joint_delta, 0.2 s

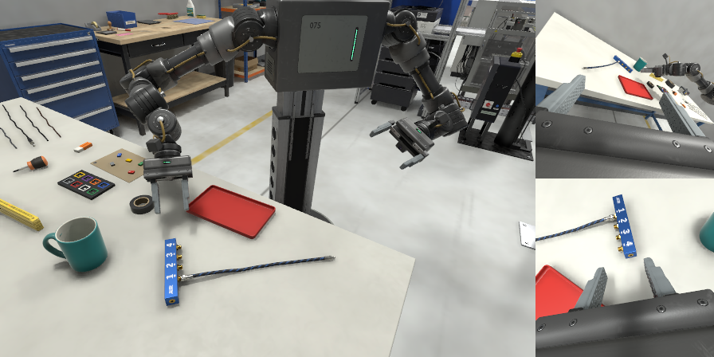R joints -15 63 15 116 -47 -31 -96, 492 -524 76, 74 0 -67, 0 -100 1, 55. L joints 21 37 -34 122 -32 -3 -107, 468 56 167, 36 -93 -7, -85 -36 39, 110. Torso joints 774. Camera 1089 -442 560, -79 21 -57, 23 97 3

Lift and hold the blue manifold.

R622535388433431533537500 L500500500501500500500500
